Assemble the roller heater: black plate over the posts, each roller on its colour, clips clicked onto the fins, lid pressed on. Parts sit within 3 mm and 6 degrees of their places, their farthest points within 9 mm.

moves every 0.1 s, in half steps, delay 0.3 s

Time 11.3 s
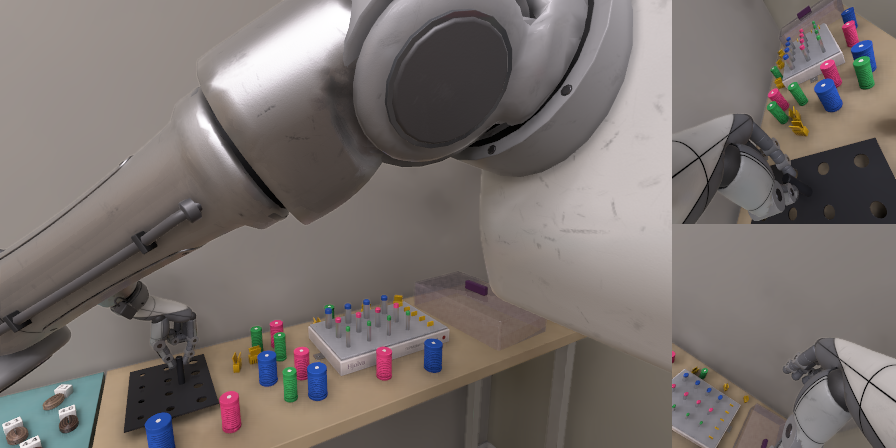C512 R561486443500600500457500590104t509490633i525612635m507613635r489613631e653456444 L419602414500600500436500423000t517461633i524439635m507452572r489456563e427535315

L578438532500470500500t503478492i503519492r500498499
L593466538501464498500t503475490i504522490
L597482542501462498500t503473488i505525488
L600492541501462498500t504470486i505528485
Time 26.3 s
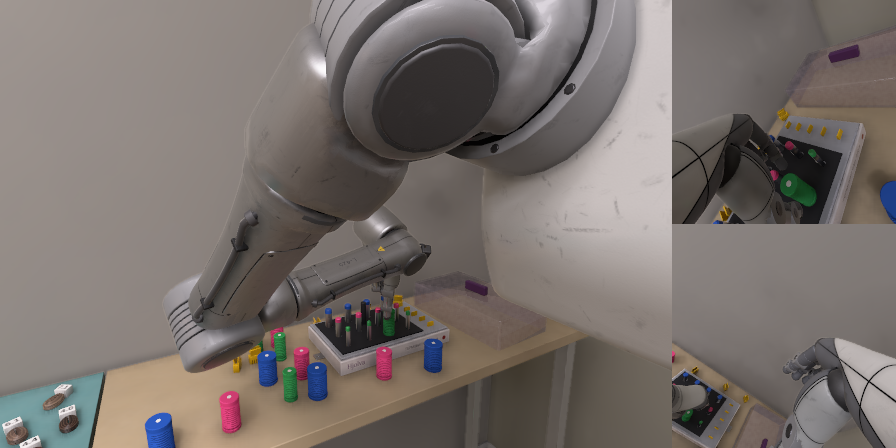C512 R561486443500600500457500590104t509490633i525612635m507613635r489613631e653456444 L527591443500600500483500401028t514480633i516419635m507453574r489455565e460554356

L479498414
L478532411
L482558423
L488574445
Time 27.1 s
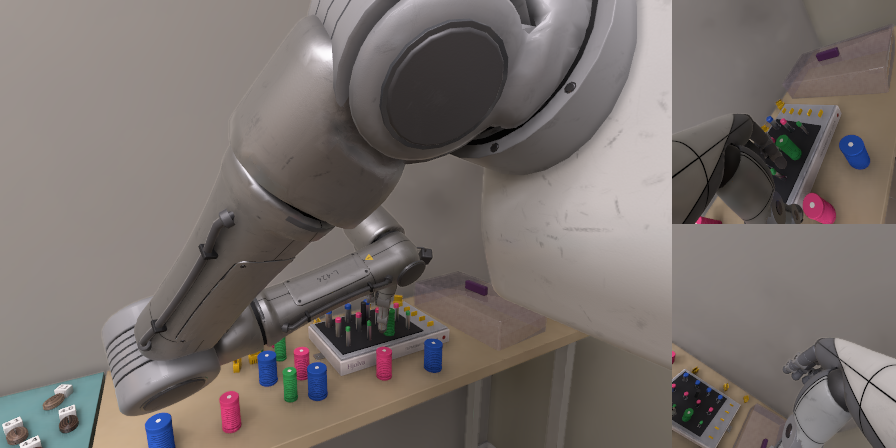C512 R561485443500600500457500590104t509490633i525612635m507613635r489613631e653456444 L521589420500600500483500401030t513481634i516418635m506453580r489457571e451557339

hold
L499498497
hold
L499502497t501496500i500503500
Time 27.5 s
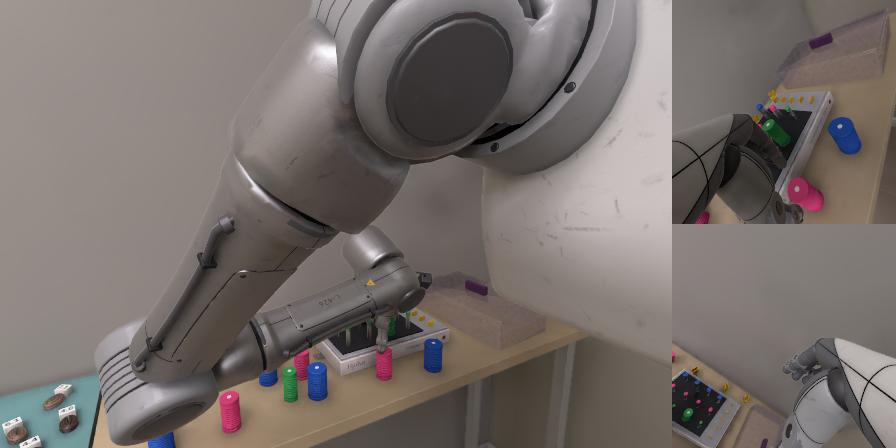C512 R561486443500600500457500590104t509490633i525612635m507613635r489613631e653456444 L521597418500600500483500401030t513481634i516418635m506453580r489457571e452559335

L501508498t501495500i500505500
L501520498e497502497
L498530499t501496500i500504500
L498530499t501496500i500504500
L501522498i500504500
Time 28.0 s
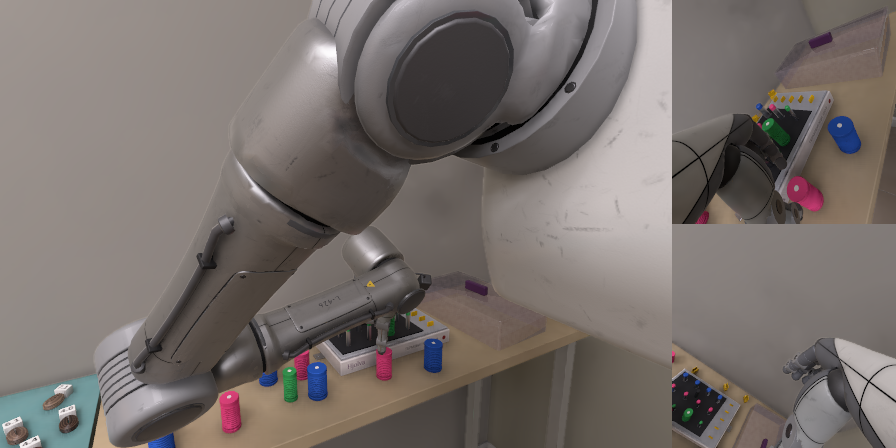C512 R561486443500600500457500590104t509490633i525612635m507613635r489613631e653456444 L521597418500600500483500401026t514478634i516420635m506453580r489457571e452560334

L501514498t501496500i500504500
Lt501496500i500504500
L499500497t501496500i500504500
Lt500501500i500502500
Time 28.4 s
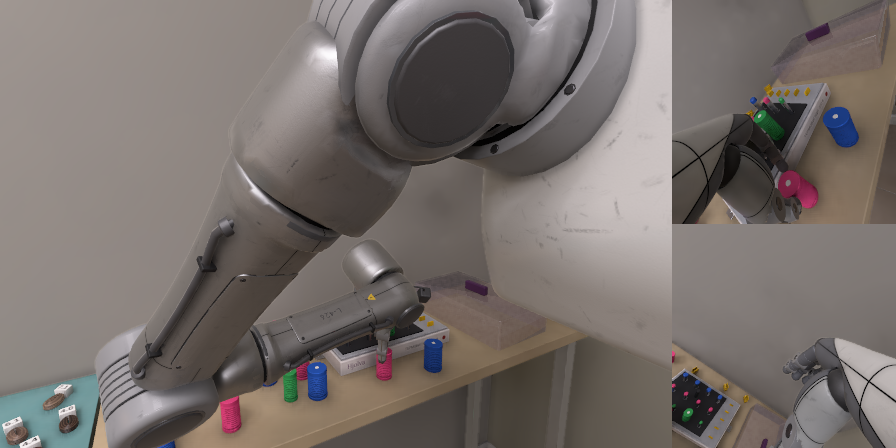C512 R561486443500600500457500590104t509490633i525612635m507613635r489613631e653456444 L521603418500600500483499401019t515474634i517424635m507453580r489457571e452561333

L499494497t500497499i500504499
L499486497t501492498i501508498m500500497r500500497
L501466498t501488497i501511497
L501444498t501489497m500500497r500500497
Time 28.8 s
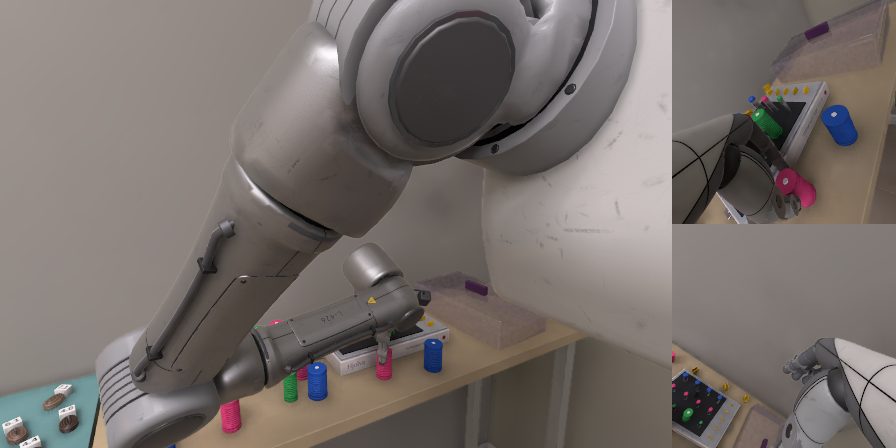C512 R561486443500600500457500590104t509490633i525612635m507613635r489613631e653456444 L521604418500600500483500401016t515472634i517427636m507453580r489457571e453561333

L500422500t501489497m500500497r500500497
L498406506500498500500t501489498m500500497r500500497e483466543
L491408522500494500500t500490498m500500497r500500497e486462555
L481422546500486500500t500490498m500500497r500499497e497466561
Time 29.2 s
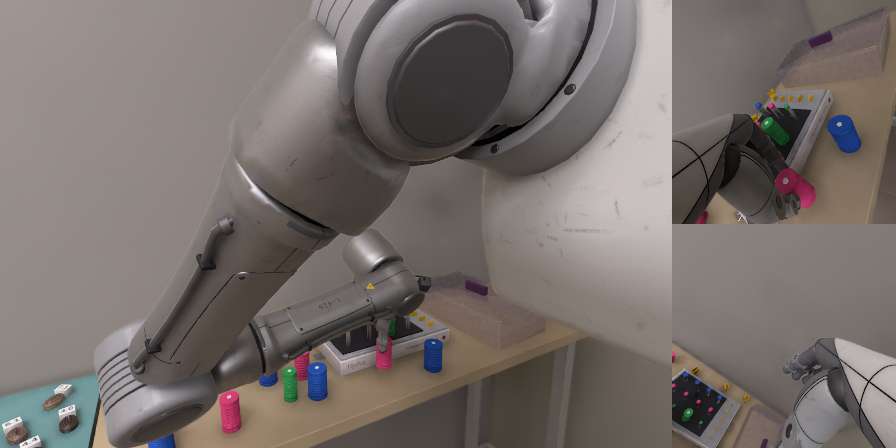C512 R561486443500600500457500590104t509490633i525612635m507613635r489613631e653456444 L521596418500600500483500401014t515470634i517428635m507453576r489457568e451560334

L474448569500478500500t500489498m500500497r500499497e510474560
L467476586500472500500t500489497m500500497r500499497
L466500590500472500500t500489497m500500497
L468510584502474501500t500489497m500499497r500499498
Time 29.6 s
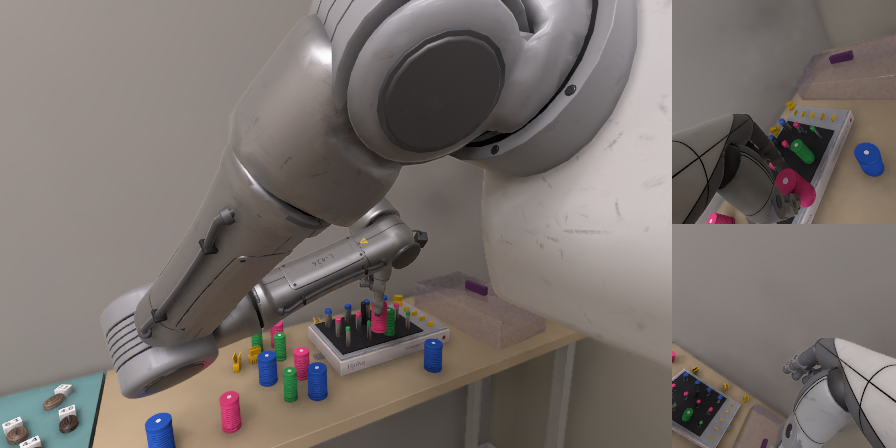C512 R561486443500600500457500590104t509490633i525612635m507613635r489613631e653456444 L518579425500600500490500401014t515470634i517428635m507453573r489456564e449553344

L474510565502478501500t500490497
L481506542502484501500t500490498r500498499
L489504521t500490498
Lt500490498
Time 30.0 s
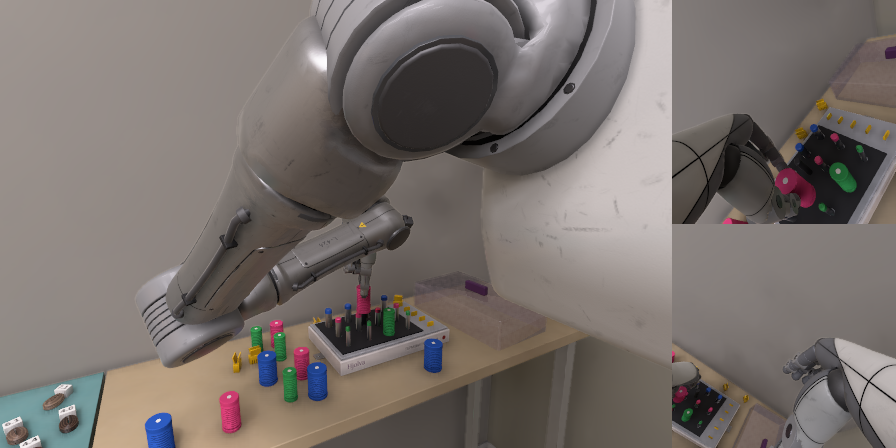C512 R561486443500600500457500590104t509490633i525612635m507613635r489613631e653456444 L512579443500600499508499400014t515470634i517428635m507452569r489455561e454551354

Lt500489497
L501498498502500501500t500489497
Lt500489497
Lt500490497
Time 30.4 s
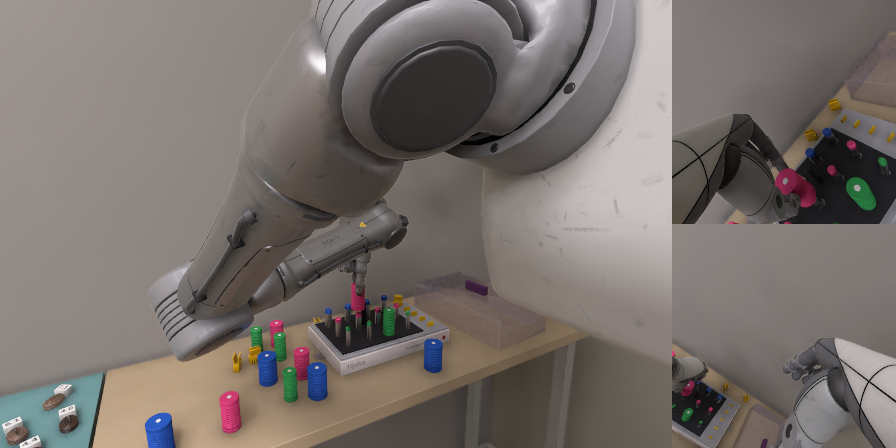C512 R561486443500600500457500590104t509490633i525612635m507613635r489613631e653456444 L510580447500600500513500401014t515470634i517428635m507452568r489453560e456551357

L499498497t500490498
L499500497t500490498
L499508497t500490498
L499522497t500489497
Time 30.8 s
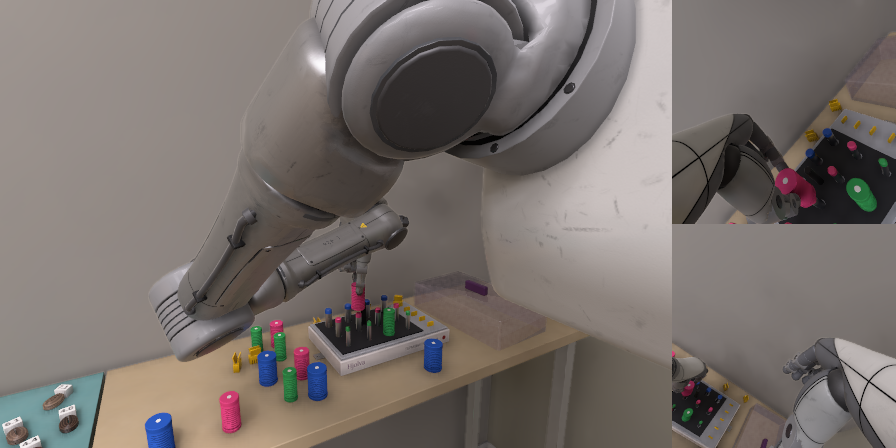C512 R561486443500600500457500590104t509490633i525612635m507613635r489613631e653456444 L510580448500600500513500401014t515470634i517428635m507452568r489453560e456551357

L499538497t500489497e503510493
L499550497t500489497e505514489
L499546497t500490498e506514490
L499532497t500490498
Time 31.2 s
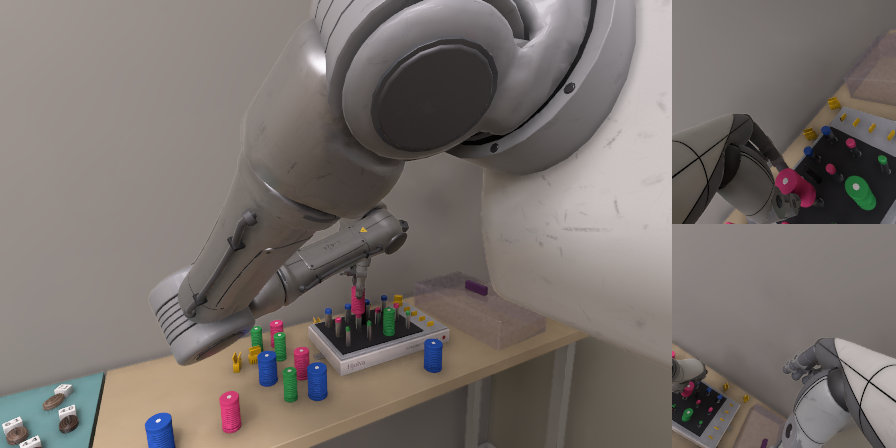C512 R561486443500600500457500590104t509490633i525612635m507613635r489613631e653456444 L510583448500600500513500401014t515470634i517428635m507452568r489453560e457552356

L499516497t499489498
Lt500489497
Lt499489497
Lt499489497
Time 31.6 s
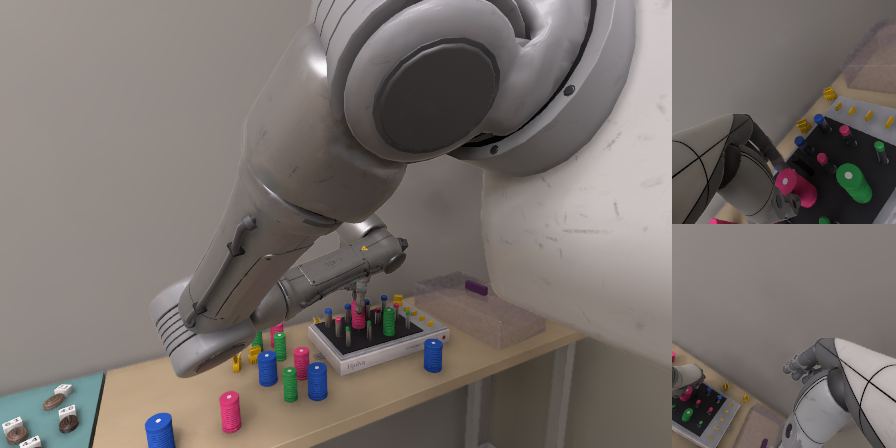C512 R561486443500600500457500590104t509490633i525612635m507613635r489613631e653456444 L510592448500600500513500401014t515471634i517429635m507452568r489453560e458554354

Lt500492498i501508498
L499502497t500497500i500503500
L501508498t500501500i500499500
L501510498
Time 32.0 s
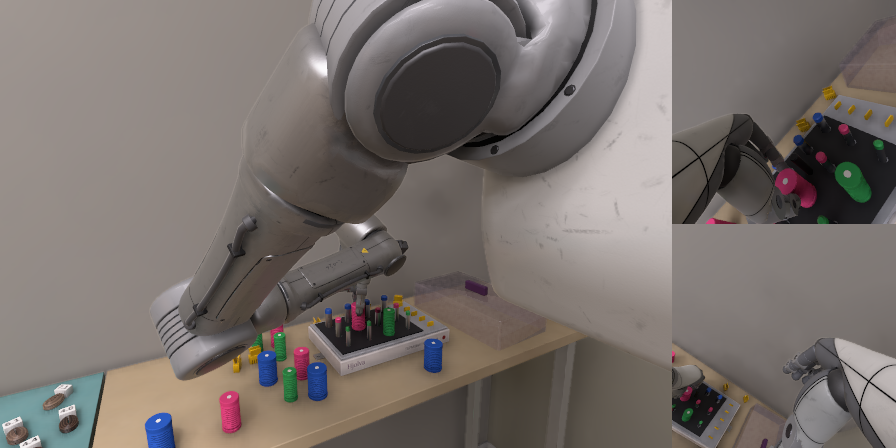C512 R561486443500600500457500590104t509490633i525612635m507613635r489613631e653456444 L510592447500600500513500401014t515471634i517429635m507452568r489453560e458555353

L501506498i500499500
Lt500501500i500499500
L499498497t500503500i500497500
L499494497t499507500i500493500m500501503r500501503
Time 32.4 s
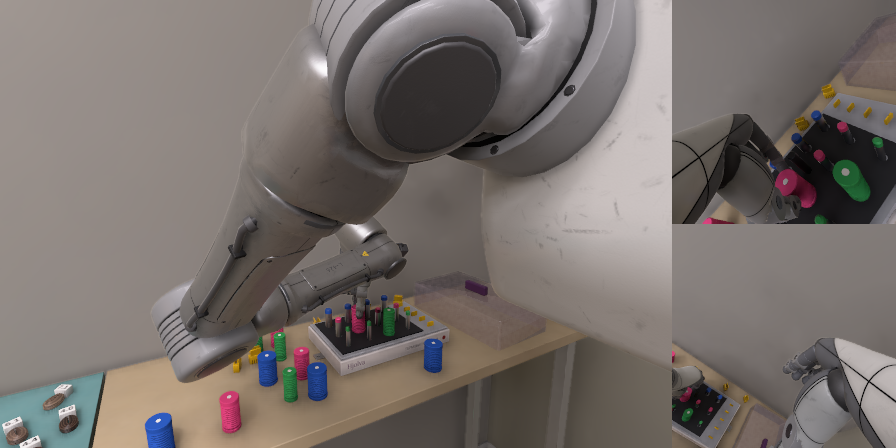C512 R561486443500600500457500590104t509490633i525612635m507613635r489613631e653456444 L510594448500600500514500401017t515473634i517427635m507452568r489453560e458555353

L499486497t499508500i500493500m500501507r500501506
L497466497t499505500i500494500m500502508r500501506
L492448493m500500507r500501506
L479440478m500500505r500502505
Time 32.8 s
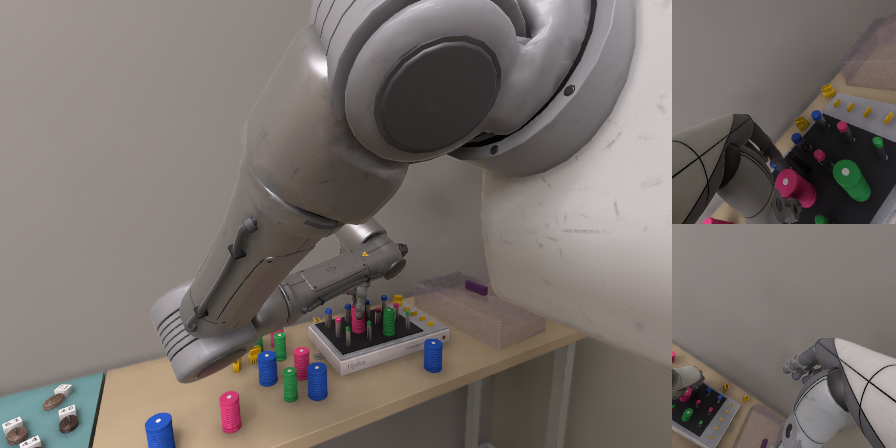C512 R561486443500600500457500590104t509490633i525612635m507613635r489613631e653456444 L510593448500600500513500401023t514477634i516422635m507452570r489454562e458555353

L461446463
L439478443m500500502r500501502e447484450
L426514433e441492422
L420542426r500500501
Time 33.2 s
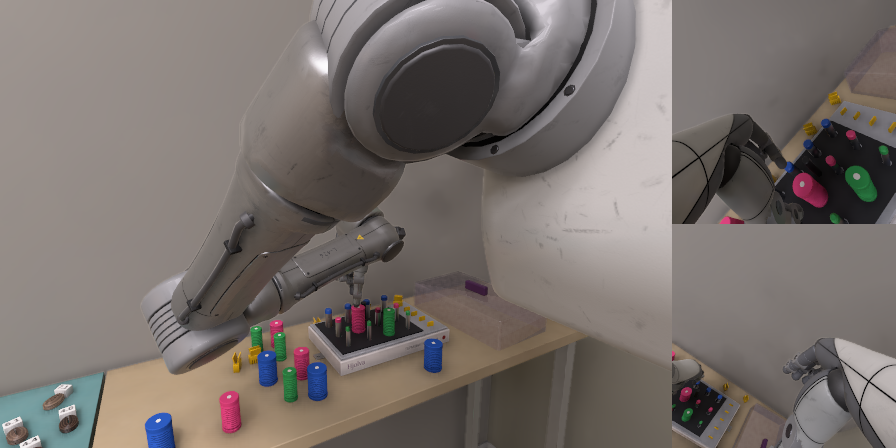C512 R562486443500600500457500590104t509490633i525612635m507613635r489613631e653456444 L507584445500600501514501401029t513481634i516418635m507453579r489456570e455553353

L420552426
L425550430
L432546438
L450536454
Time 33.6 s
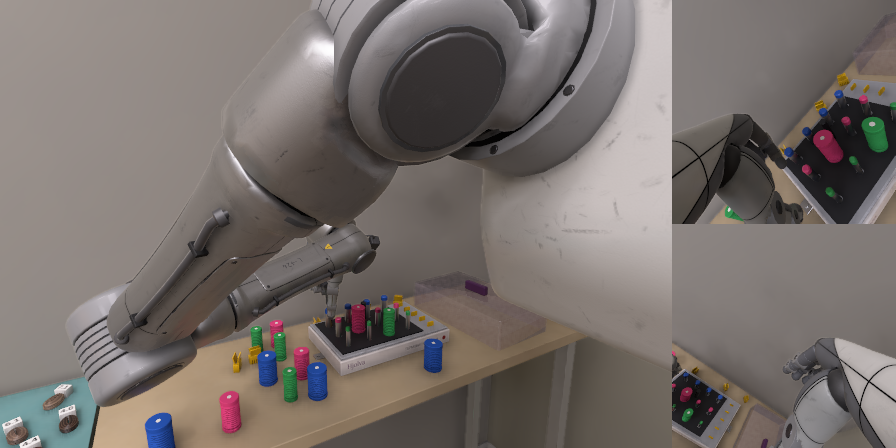C512 R561486443500600500457500590104t509490633i525612635m507613635r489613631e653456444 L493587432500600500513500401029t513481634i516418635m507453580r489457571e444551339

L467522469
L485508485
hold
hold
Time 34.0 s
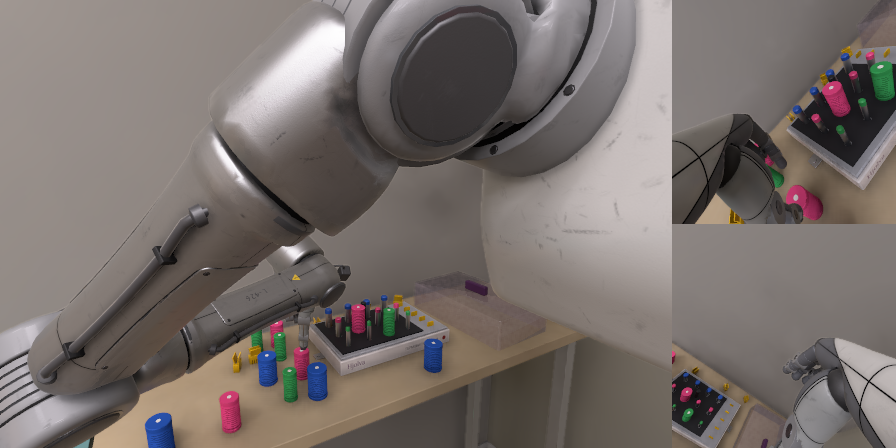C512 R561485443500600500457500590104t509490633i525612635m507613635r489613631e653456444 L480596421500600500513500401029t513481634i516418635m507453580r489456571e438551320

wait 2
L501500498
L501504498t501496500i500503500
L501510498t501495500i500504500e500498504
L501518498t501495500i500504500
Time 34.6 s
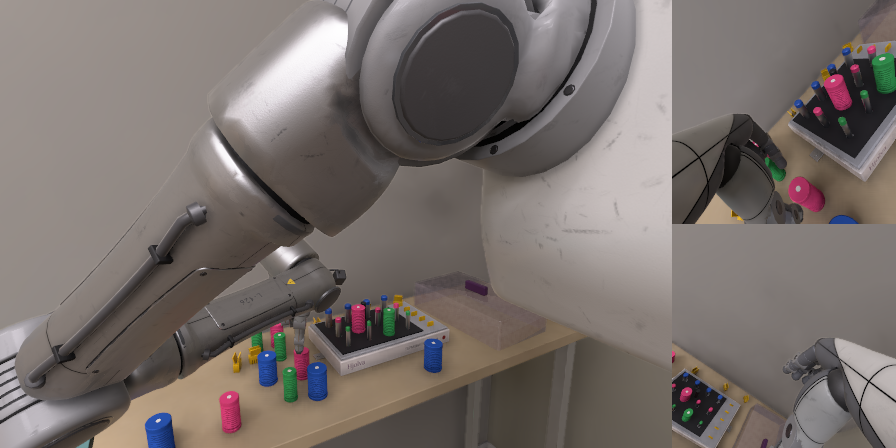C512 R561486443500600500457500590104t509490633i525612635m507613635r489613631e653456444 L479596420500600500513500401029t513481634i516418635m507453580r489456571e437551318

L501528498t501496500i500504500
L502534496t501496500i500504500
L503526499t501496500i500504500
L501512498t501496500i500504500
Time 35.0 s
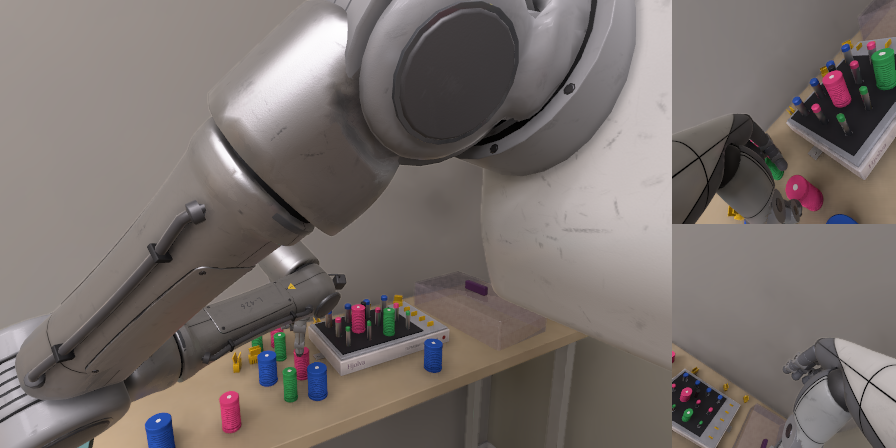C512 R561486443500600500457500590104t509490633i525612635m507613635r489613631e653456444 L479599420500600500513500401022t514476634i517422635m507453580r489456571e438551318

L501504498t501496500i500504500
Lt501496500i500505500
Lt500498499i500502499
L501494498t500494498i500506498m500500498r500500498
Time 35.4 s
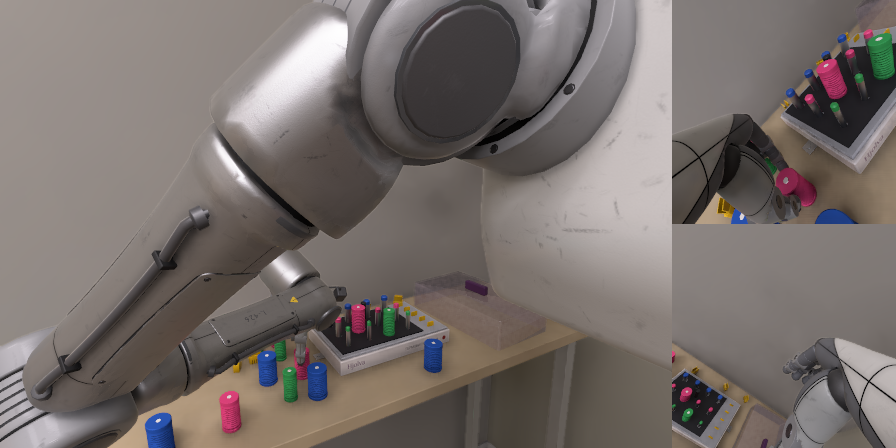C512 R561486443500600500457500590104t509490633i525612635m507613635r489613631e653456444 L479604420500600500513500401016t515472634i517426635m507453580r489456571e439553317

L501484498t501491497i501509497m500500496r500500497
L505464504t501491498i501509498r500500497
L511444511t500491498m500500497r500500497
L524428525t500491498i501509498m500500497r500500497
L538422539t500491498m500500497r500500497
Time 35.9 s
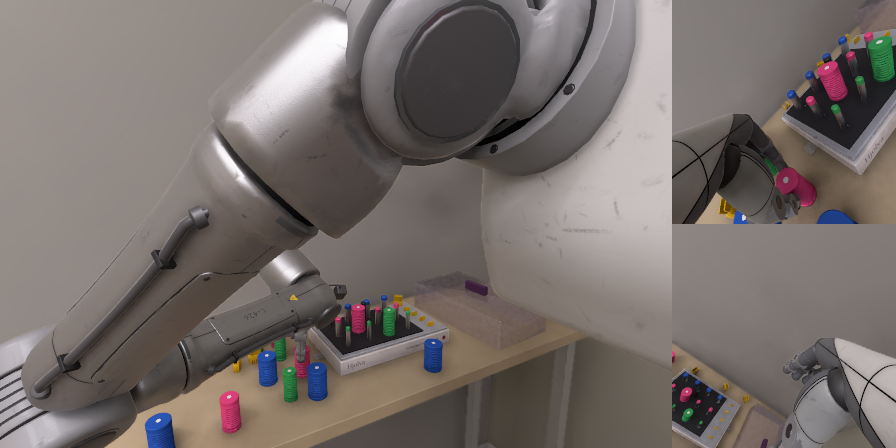C512 R561486443500600500457500590104t509490633i525612635m507613635r489613631e653456444 L479602420500600500513500401014t515470634i517427635m507453577r489456569e439553317

L551424555t500491498m500500497r500500497e512484593
L558430565t500490498m500500497r500499497e520484603
L558444565t500490498m500500497r500499497e531488599
L554460559t500490498i501510498m500500497r500499497e536492586
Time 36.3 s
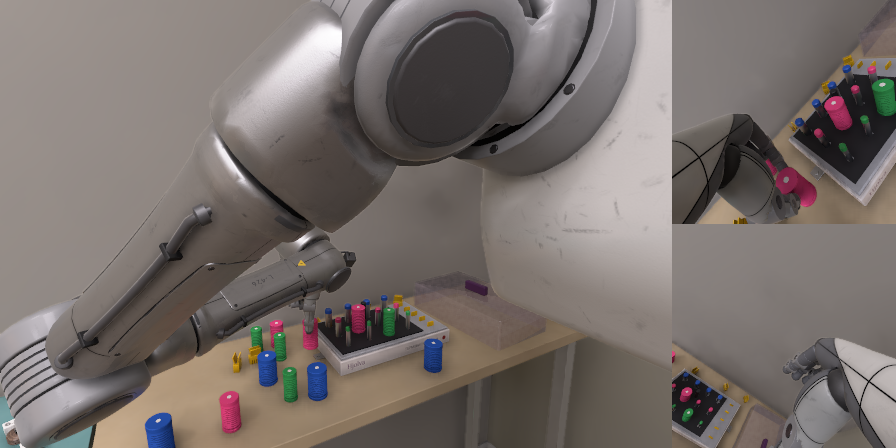C512 R561486443500600500457500590104t509490633i525612635m507613635r489613631e653456444 L485588426500600500514500401013t515470634i517428635m507453573r489456566e439550325

L543482543t500491498m500499497
L527502524t500491498r500499498
L511512509t500491498m500499499
Lt500490498r499498499
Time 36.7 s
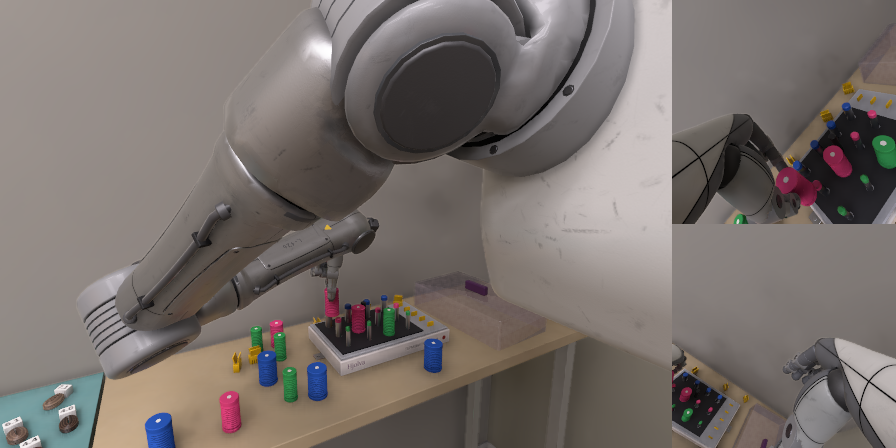C512 R561486443500600500457500590104t509490633i525612635m507613635r489613631e653456444 L496579439500600500514500401013t515470634i516427635m507453570r489455562e444548344

Lt500490498
Lt500490498
Lt500490498
L499504497t500490498
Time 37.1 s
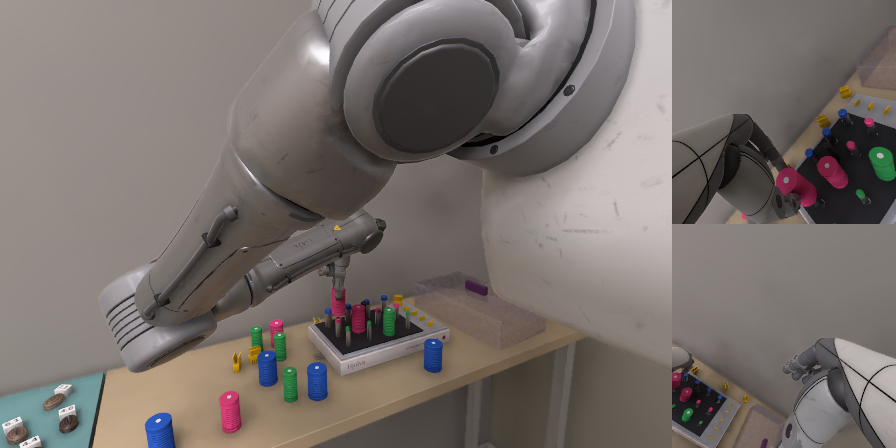C512 R561486443500600500457500590104t509490633i525612635m507613635r489613631e653456444 L498580442500600500513500401014t515470634i516428635m507452568r489454560e447548348

L497514497t500490498
L494530498t500490497
L496546498t500490497
L499550497t499490497
L502540496t499490498
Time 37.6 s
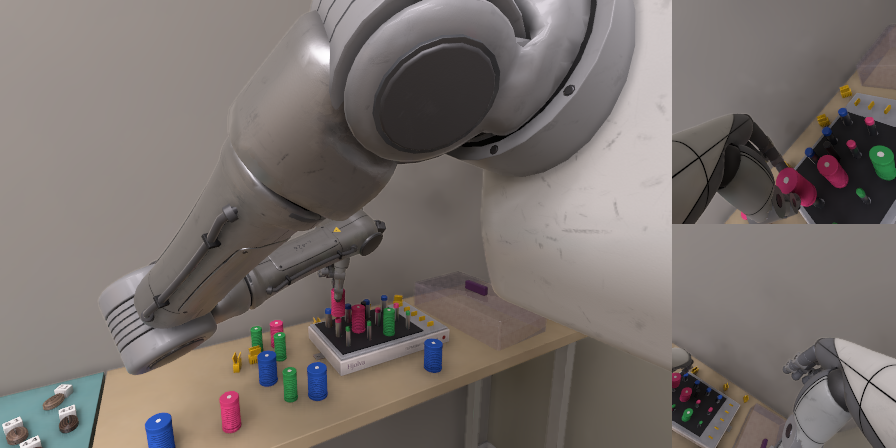C512 R561486443500600500457500590104t509490633i525612635m507613635r489613631e653456444 L498581442500600500513500401014t515470634i516428635m507452568r488453560e447549348

L501524498t499490498
Lt499490498
Lt499490498
Lt499489497i502509498
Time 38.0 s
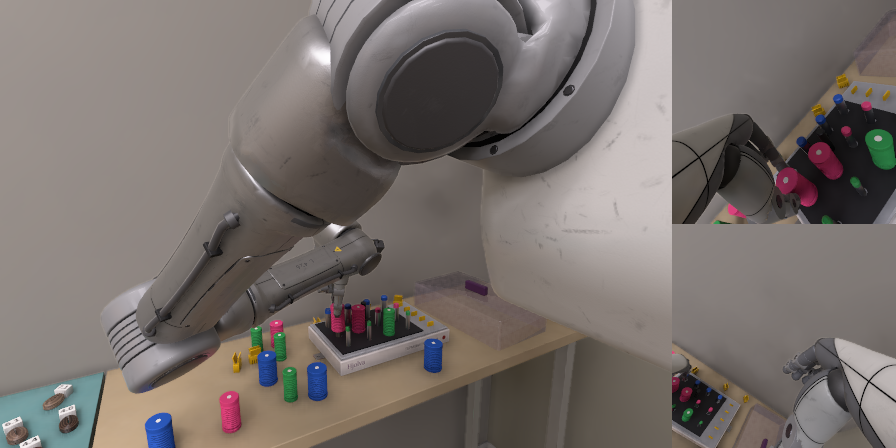C512 R561486443500600500457500590104t509490633i525612635m507613635r489613631e653456444 L498591442500600500513500401014t515470634i516428635m507452568r488453560e449553345

Lt499489497
L501502498t500495499i501504499
L501506498t500501500i499500500
L501508498
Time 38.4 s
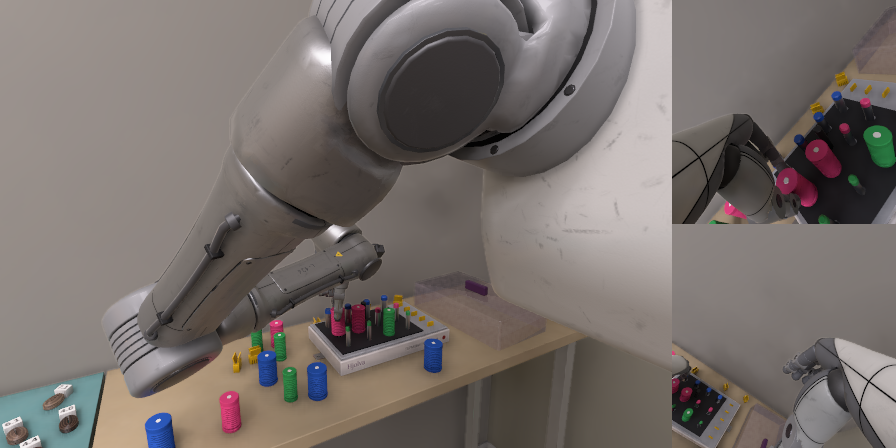C512 R561486443500600500457500590104t509490633i525612635m507613635r489613631e653456444 L498592442500600500513500401014t515471634i516428635m507452568r488453560e450553344

L499508497t500501500i500499500
Li500499500
Lt500501500i500499500
L499496497t499505500i500495500m500500501
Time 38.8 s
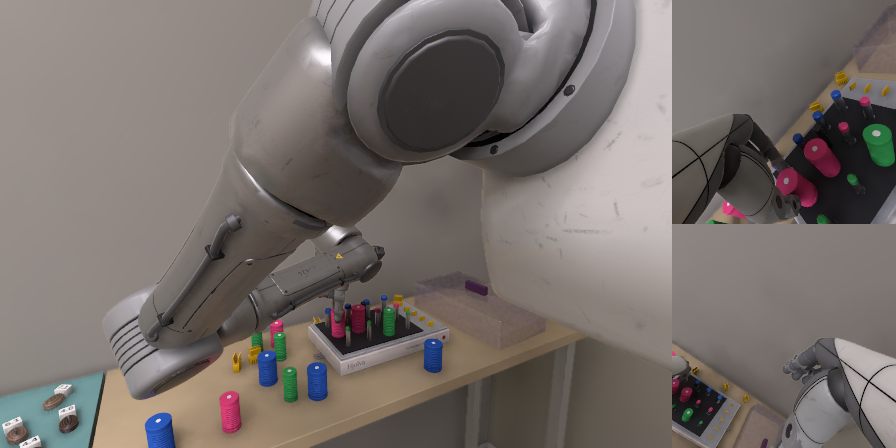C512 R561486443500600500457500590104t509490633i525612635m507613635r489613631e653456444 L498593442500600500513500401016t515472634i516427635m507452568r488453560e450554344

L499492497t499506500i500495500m500501506r500502505
L499482497m500502508r500501505
L500466496t500502500m500501508r501501506e491482511
L496450488m500500506r501501506e481476510
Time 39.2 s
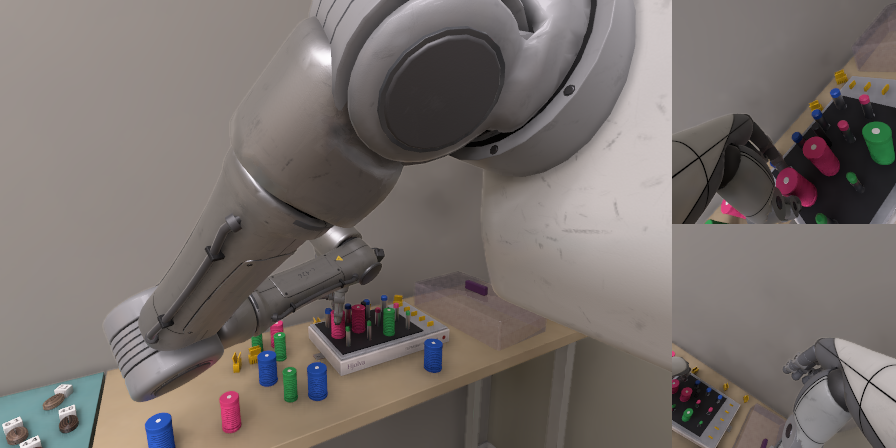C512 R561486443500600500457500590104t509490633i525612635m507613635r489613631e653456444 L498594442500600500513500401019t515474634i516425635m507452568r488453560e450554344

L488436476
L475446455m500500502r500502504
L462474435m500500501
L453510420m500500501
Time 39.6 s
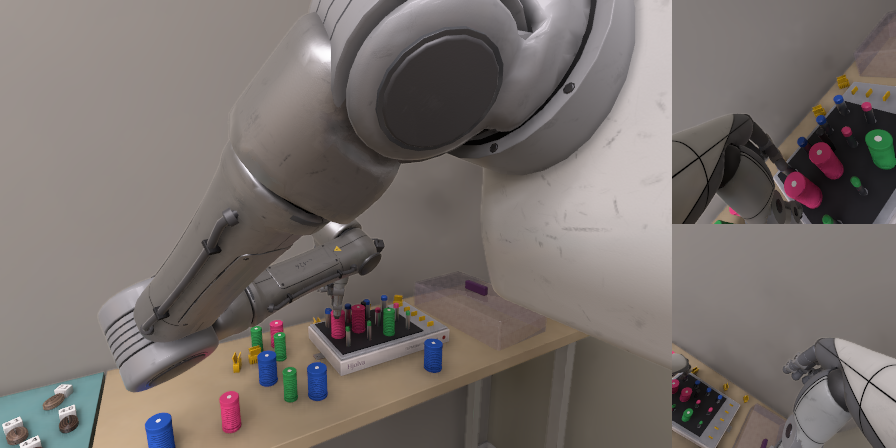C512 R561486443500600500457500590104t509490633i525612635m507613635r489613631e653456444 L497588441500600500513500401024t514478634i516421635m507453577r489455567e448551345

L451532413
L451542413
L450546415e473492398
L453544418e475486403
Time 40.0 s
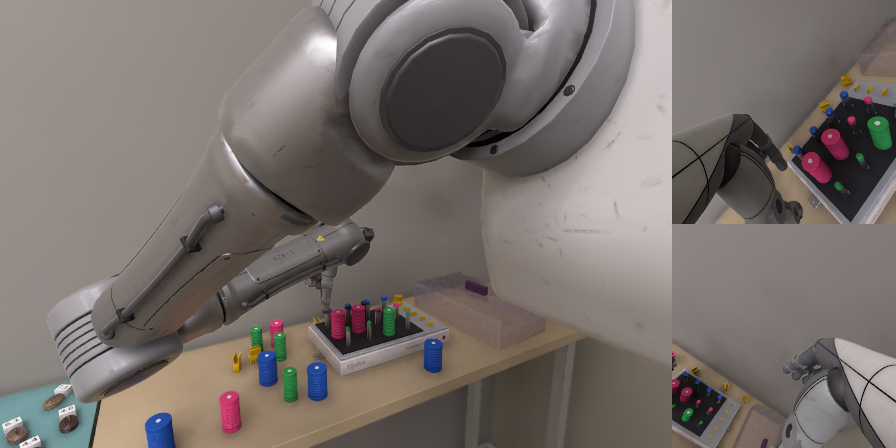C512 R561486443500600500457500590104t509490633i525612635m507613635r489613631e653456444 L490582430500600501513501401025t514478634i516421635m507453579r489457571e441549334

L457540424e481484410
L467532439
L476522458
L488514476
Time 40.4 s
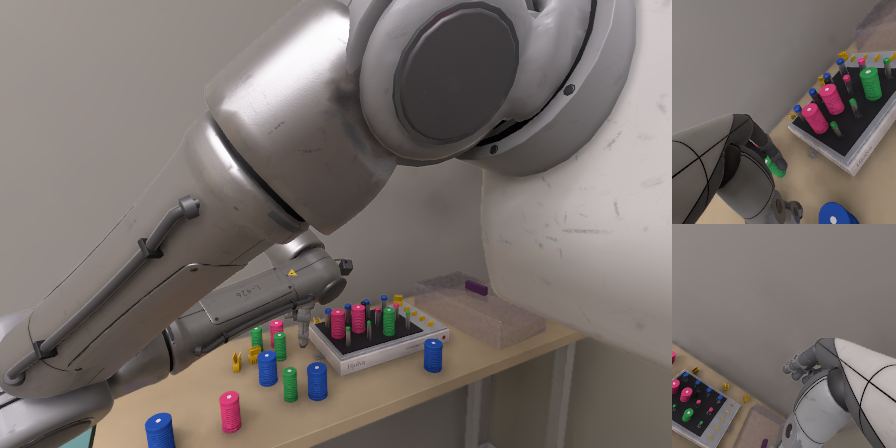C512 R561486443500600500457500590104t509490633i525612635m507613635r489613631e653456444 L480591412500600500513500401025t514478634i516421635m507453580r489457571e435548313

L496504490
hold
hold
hold
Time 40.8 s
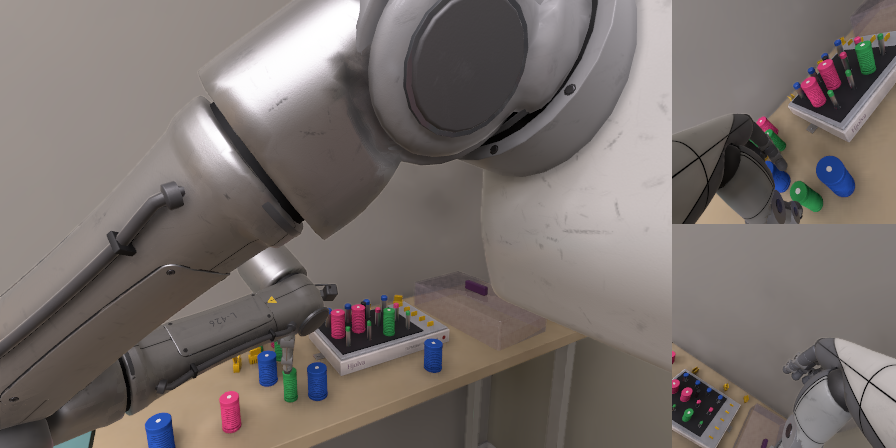C512 R561485443500600500457500590104t509490633i525612635m507613635r489613631e653456444 L475596403500600500513500401025t514478634i516421635m507453580r489457571e433546301

hold
hold
L503500499
hold
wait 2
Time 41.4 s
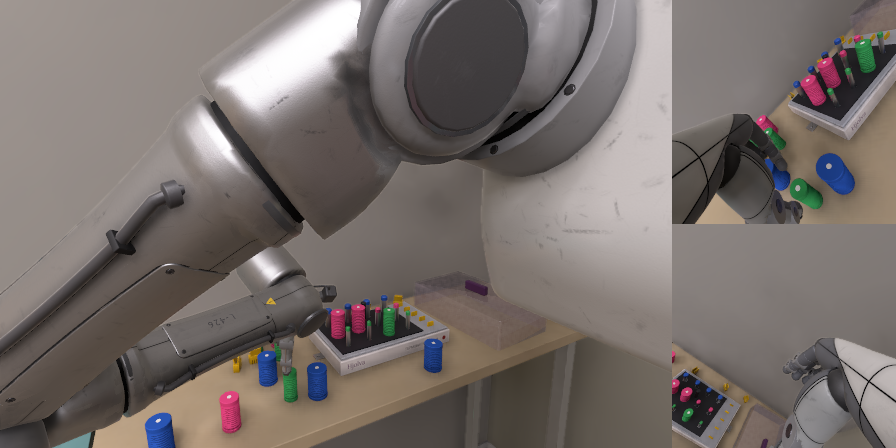C512 R561486443500600500457500590104t509490633i525612635m507613635r489613631e653456444 L475597403500600500513500401025t514478634i516421635m507453580r489457571e433546301

L501506498t501496500i500503500
L503514499t501495500i500505500
L503526499t501495500
L501532498t501496500i500505500
L501528498t501496500i500505500
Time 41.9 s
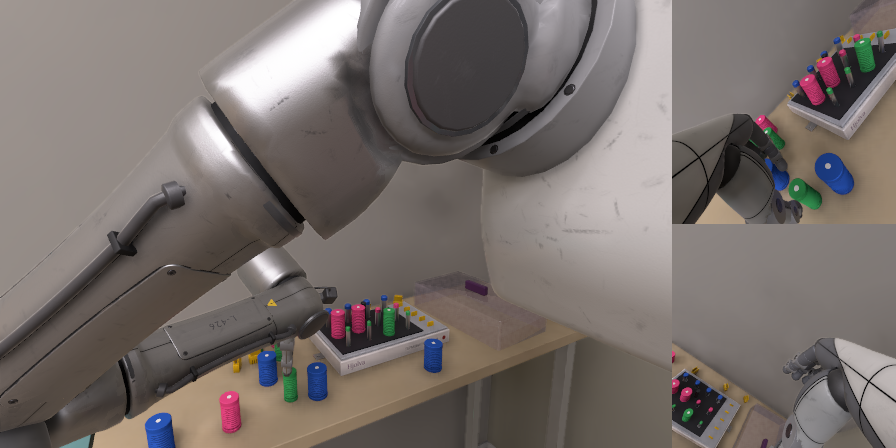C512 R561486443500600500457500590104t509490633i525612635m507613635r489613631e653456444 L475598403500600500513500401022t514476634i516422635m507453580r489457571e433546301

L501518498t501496500i500505500
L501508498t501496500i500505500
L501500498t501496500i500505500
L501488498t500499499i500502499
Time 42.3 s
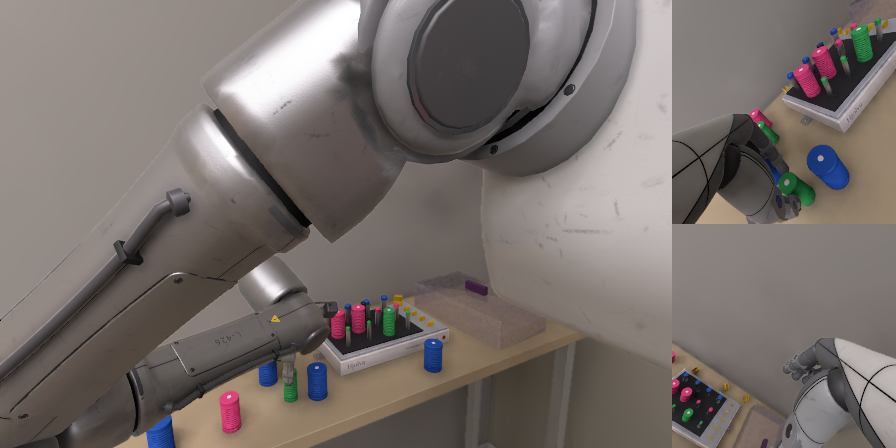C512 R561486443500600500457500590104t509490633i525612635m507613635r489613631e653456444 L475604403500600500513500401014t515471634i516428635m507453580r489457571e436549300

L501474498500502500500t500494498i501506498m500500499r500500499
L502450501500508500500t501490497i502510497m500500496r500500497
L505428504500516500500t501488497i502510497e463450522
L516412513500522500500t500489497i501510497m500500496r500500497e458442539
